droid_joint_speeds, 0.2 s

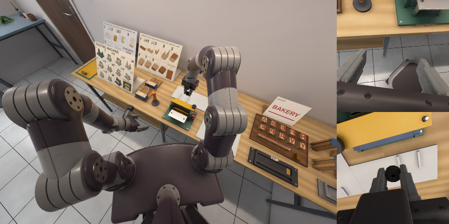R joints 4 27 22 85 -1 46 -141, 491 -219 154, 0 -1 -100, 68 74 -1, 27. L joints 10 -9 52 127 105 35 15, 326 110 131, 36 -50 -79, -80 -60 1, 94. Torso joints 706. Base. Camera 8 -10 758, 50 -7 -86, -15 -99 0

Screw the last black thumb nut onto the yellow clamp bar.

[-0.49, -0.18, -0.03, 0.10, 0.03, 0.11, -0.66, 1.00, 0.00, 0.00, 0.00, 0.00, 0.00, 0.00, 0.00, 0.00, 0.000, 0.000, 0.000, 0.00]
